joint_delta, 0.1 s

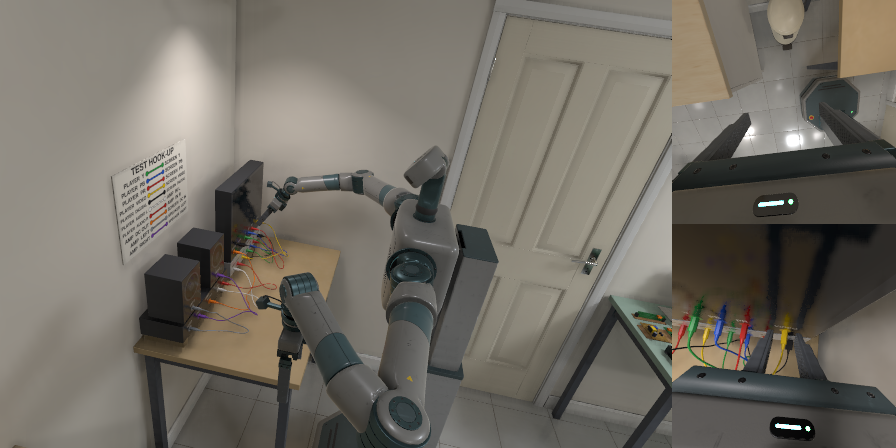R joints 72 65 -85 70 -98 43 8, 745 -614 953, 55 0 -84, 0 -100 0, 40. L joints 80 90 -67 142 -80 98 -127, 332 420 1116, 0 0 -100, 0 -100 0, 128. Torso joints 800. Base. Camera 209 1126 1918, 8 -88 -46, -98 -16 13

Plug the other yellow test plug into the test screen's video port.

R508518501530491511515500 B500500500
